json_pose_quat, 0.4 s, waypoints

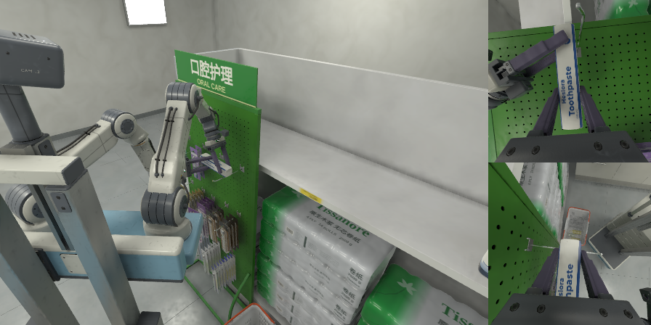R 694 -304 5, -30 -32 -90, -73 69 0, 41. L 755 -234 -2, 46 -89 0, 0 1 -100, 37. Camera -272 -425 627, 85 3 -52, 4 -100 1
{"right": {"position": [0.694, -0.304, 0.005], "rotation": [0.208, 0.386, -0.894, 0.088], "gripper": 0.041}, "left": {"position": [0.755, -0.234, -0.002], "rotation": [0.169, -0.167, 0.689, -0.685], "gripper": 0.037}}

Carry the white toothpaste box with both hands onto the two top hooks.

{"right": {"position": [0.696, -0.303, -0.008], "rotation": [0.204, 0.386, -0.895, 0.090], "gripper": 0.034}, "left": {"position": [0.756, -0.233, -0.013], "rotation": [0.167, -0.171, 0.688, -0.685], "gripper": 0.031}}
